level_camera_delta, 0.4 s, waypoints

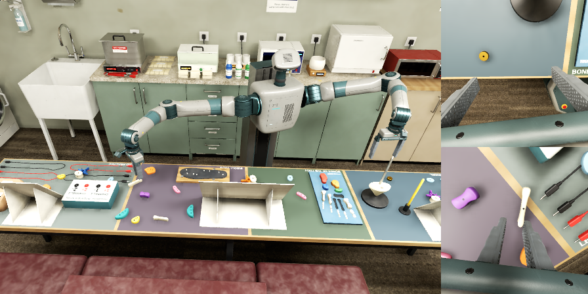R -430 1115 1184, 2 100 0, -63 1 78, 30. L 907 1011 1254, 0 100 0, -99 0 -10, 128. Base. Camera 1178, 1 61 79, 100 -2 0

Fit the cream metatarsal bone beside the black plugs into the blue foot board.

R473503498500502502510 L500500500500500500500 B500500500
